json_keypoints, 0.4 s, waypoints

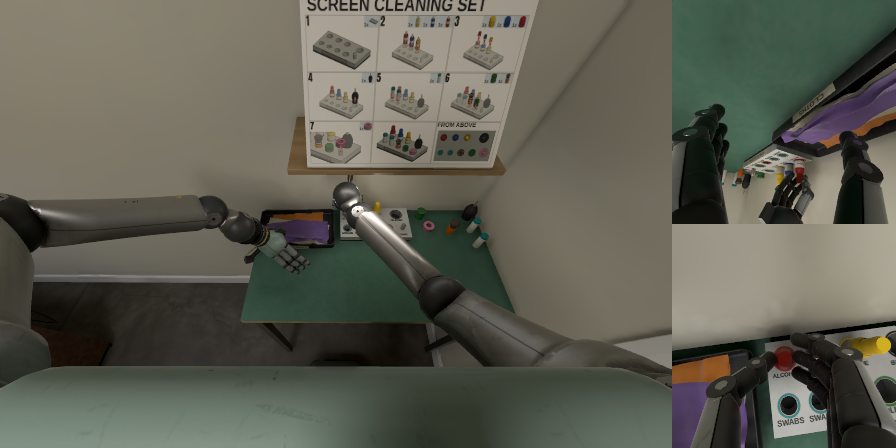R 712 -45 92, 55 -7 -83, -7 -100 4, 17, tips 0 -18 145, 23 16 146, 0 17 147, -23 15 146. L 517 150 94, 23 -39 -89, 85 52 -1, 126, tips 0 75 145, 23 -74 147, 0 -74 147, -23 -74 147. Base. Head 0 54. Camera 128 2 784, 58 0 -81, 0 -100 0
{"right": {"points": [645.2, -35.6, 191.2, 713.1, -25.9, 91.0, 710.3, -63.1, 92.5], "thumb": [0.0, -17.6, 145.2], "index": [23.0, 16.2, 146.2], "middle": [0.0, 17.5, 146.9], "ring": [-23.0, 15.4, 146.3]}, "left": {"points": [489.5, 197.6, 200.4, 579.8, 188.4, 93.1, 455.1, 112.4, 94.2], "thumb": [0.0, 75.4, 144.9], "index": [23.0, -73.8, 146.6], "middle": [0.0, -73.8, 146.8], "ring": [-23.0, -73.9, 146.7]}, "base": [0.0, 0.0, 0.000], "head": [0.001, 0.948]}

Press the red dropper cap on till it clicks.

{"right": {"points": [646.1, -34.9, 195.3, 713.9, -26.4, 95.1, 711.3, -61.2, 96.5], "thumb": [0.0, -16.1, 144.8], "index": [23.0, 16.6, 146.1], "middle": [0.0, 15.8, 146.6], "ring": [-23.0, 14.8, 146.5]}, "left": {"points": [489.7, 197.4, 200.2, 579.9, 188.3, 92.9, 455.1, 112.3, 94.0], "thumb": [0.0, 75.0, 145.2], "middle": [0.0, -73.2, 147.2], "ring": [-23.0, -74.0, 146.8]}, "base": [-0.1, 0.0, 0.000]}
